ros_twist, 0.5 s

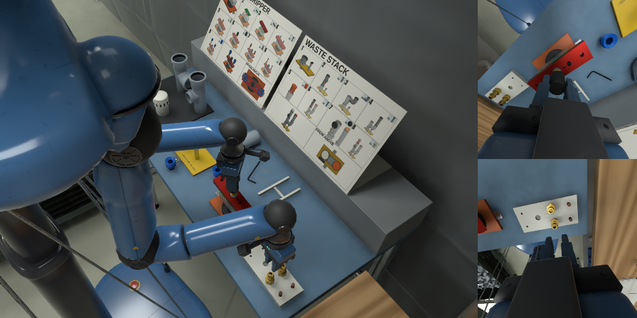R 309 -367 147, 0 0 -100, -17 -98 0, 19. L 408 -107 152, 0 0 -100, 85 53 0, 31. Base. Camera -120 -689 1204, 44 47 -77, 72 -69 0

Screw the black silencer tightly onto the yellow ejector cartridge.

right_twist: {linear: {x: 0.000, y: 0.000, z: 0.000}, angular: {x: 0.00, y: 0.00, z: 0.00}}
right_gripper: {position: 0.019}
left_twist: {linear: {x: 0.001, y: -0.002, z: -0.016}, angular: {x: -0.01, y: 0.00, z: 0.00}}
left_gripper: {position: 0.000}
cmd_vel: {linear: {x: 0.000, y: 0.000}, angular: {z: 0.000}}
